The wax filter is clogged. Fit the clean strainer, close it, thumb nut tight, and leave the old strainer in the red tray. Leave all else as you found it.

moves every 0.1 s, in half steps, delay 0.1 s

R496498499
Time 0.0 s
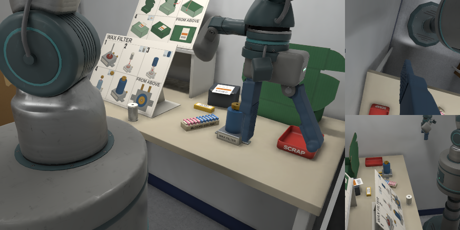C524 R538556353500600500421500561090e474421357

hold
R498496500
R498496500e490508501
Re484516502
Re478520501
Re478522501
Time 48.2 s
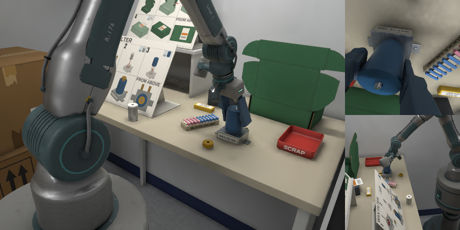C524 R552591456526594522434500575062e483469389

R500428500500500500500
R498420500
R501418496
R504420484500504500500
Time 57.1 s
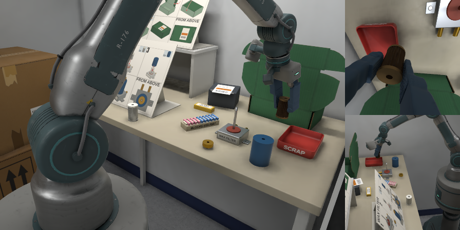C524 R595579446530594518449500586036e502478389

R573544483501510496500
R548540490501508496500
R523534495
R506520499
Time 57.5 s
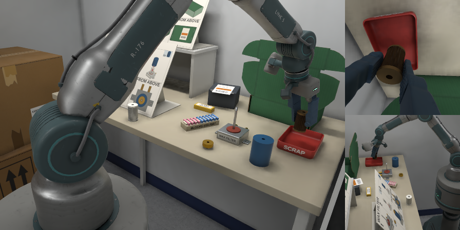C524 R606588444531594516454500589036e511485392

hold
hold
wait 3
R496496501
hold
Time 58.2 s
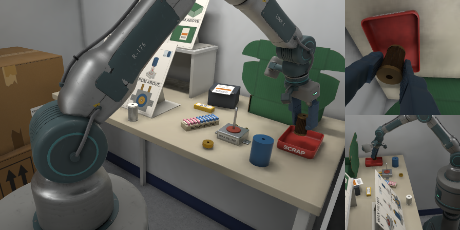C524 R606589444532593516454500589036e511485392

hold
R496496499
hold
R496498499
R498512500
R498528500
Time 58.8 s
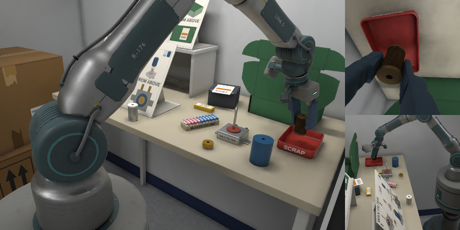C524 R606590444532593516454500589036e512485392

R496540499
R496540499
R496532497
R496518497500500500514
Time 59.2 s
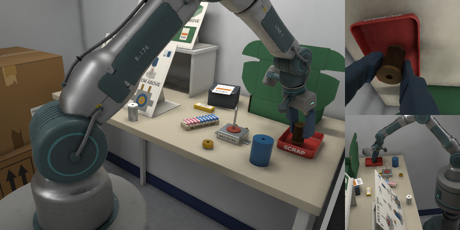C524 R606598444532593516454500589036e514488394

R496506499
hold
hold
hold
hold
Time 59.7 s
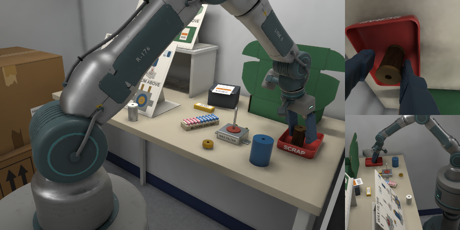C524 R606600444532593516454500589050e515489394

R492482499
R484464498
R474440495
R465426489500500500504
R442424484500496500500
